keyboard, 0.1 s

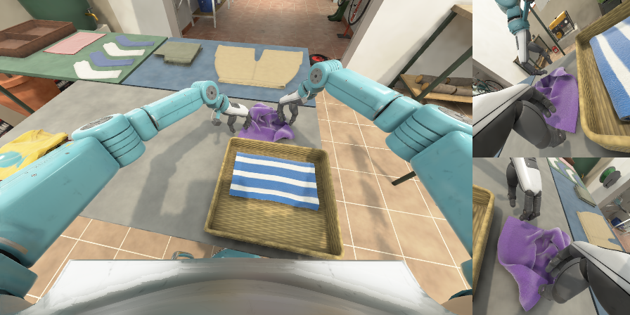R 209 456 491, 13 97 -18, -57 23 79, 27, tips 15 26 124, 21 67 125, 4 68 125. L 15 480 471, 6 100 2, -91 6 -41, 38, tips 15 -20 124, 21 -73 125, 4 -73 126. Base. Head 0 56. Camera 1330, 0 83 56, 100 0 0

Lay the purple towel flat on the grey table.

R> f8 k1 q1 l1 L> d1 f7 e1
